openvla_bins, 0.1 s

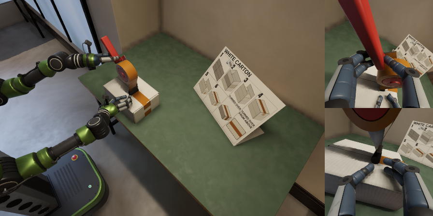R -182 -50 940, 62 -50 60, 77 29 -57, 20, tips 0 -19 146, 12 18 147, -12 18 146. L -230 -242 884, 74 -27 62, 68 27 -69, 18, tips 0 18 145, 12 -20 147, -12 -14 145. Base. Camera 855, 0 -58 -81

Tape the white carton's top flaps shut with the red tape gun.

128 128 128 128 128 128 42 128 128 128 128 128 128 128 128 128 123 124 131 127 129 127 5 128 128 128 128 128 127 128 127 129 128 128 128
